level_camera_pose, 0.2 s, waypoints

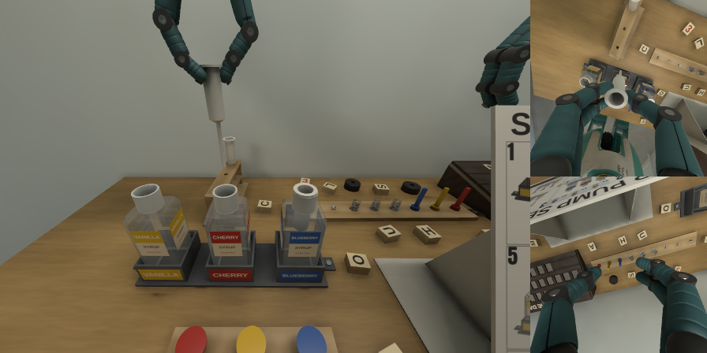R 341 23 244, -1 100 1, -97 -1 23, 48, tips 0 -33 146, 12 32 147, -12 32 147. L -66 -6 258, -5 100 -1, 97 5 26, 13, tips 0 15 145, 12 -15 146, -12 -15 146. Base. Head 0 30. Camera 287, 0 50 87, 100 0 0
R585506311499600501403499523048t500500500i500500500m500500500 L484498315495600499597505526013t500500500i500500500m500500500 B500500500 E500500

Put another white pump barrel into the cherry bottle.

L486494303495600498596505526000t500488495i500509496m500510496 E499500
